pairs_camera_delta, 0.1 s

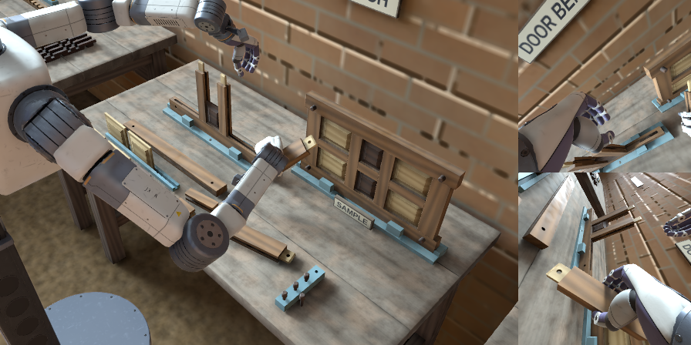R 46 -24 1493, 37 39 85, -39 -76 52, 44, tips 15 16 124, 21 75 125, 4 75 125, -12 74 121, -28 90 109. L -38 -291 1477, -1 75 66, -72 46 -53, 20, tips 15 -30 124, 21 -64 125, 4 -64 125, -13 -65 122, -28 -66 109. Base. Camera 1098, 1 -75 -66

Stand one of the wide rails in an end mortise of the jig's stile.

R: position x=-14 y=-23 z=+3 rotation rx=+3.1 ry=+2.3 rz=-9.3 grip=-15 thumb thumb_x=+0 thumb_y=+19 thumb_z=-4 index index_x=+0 index_y=-10 index_z=-2 middle middle_x=+0 middle_y=-6 middle_z=-1 ring ring_x=+0 ring_y=-3 ring_z=+0 little little_x=+0 little_y=+0 little_z=+0 | L: position x=+0 y=+0 z=+0 grip=-1 thumb thumb_x=+0 thumb_y=+0 thumb_z=+0 index index_x=+0 index_y=-1 index_z=+0 middle middle_x=+0 middle_y=+0 middle_z=+0 ring ring_x=+0 ring_y=+0 ring_z=+0 little little_x=+0 little_y=+0 little_z=+0
